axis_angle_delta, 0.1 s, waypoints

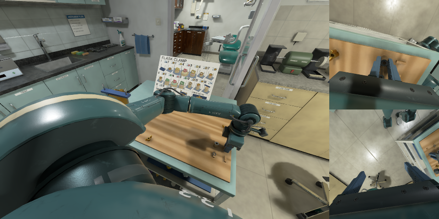R 384 -244 326, 0 0 -100, 0 100 0, 110. L 495 107 31, 0 -1 -100, -91 -41 0, 19. Base. Head 50 40. Camera 83 65 516, 49 59 -65, 77 -64 0

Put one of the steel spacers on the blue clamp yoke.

right position: 0.0 0.0 0.0
left position: -0.2 0.4 3.0; gripper: 1.4
base: 0.0 0.0 0.0
head: -0.6 0.1
